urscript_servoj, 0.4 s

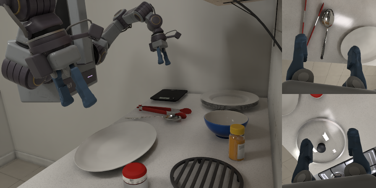R joints 155 -6 -74 115 -67 -45 102, 288 -396 276, 22 14 -96, 87 -47 13, 61. L joints 153 53 52 118 65 -33 146, 367 222 253, 23 -26 -94, -22 -95 21, 72. Torso joints 547. Base. Camera 499 -744 382, -24 93 -26, 97 23 -8
servoj([2.7069, -0.1113, -1.2889, 2.0002, -1.1743, -0.7930, 1.7771]) # right
rq_move(39) # right
servoj([2.6645, 0.9174, 0.8991, 2.0558, 1.1275, -0.5728, 2.5416]) # left
rq_move(0) # left
set_torso([0.547])
set_base([0.000, 0.000, 0.0000])

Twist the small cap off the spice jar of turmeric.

servoj([2.5817, -0.2066, -1.0655, 2.0947, -1.1085, -0.5291, 1.9778]) # right
servoj([2.5589, 0.9554, 0.9226, 2.1598, 0.9101, -0.4731, 2.3550]) # left
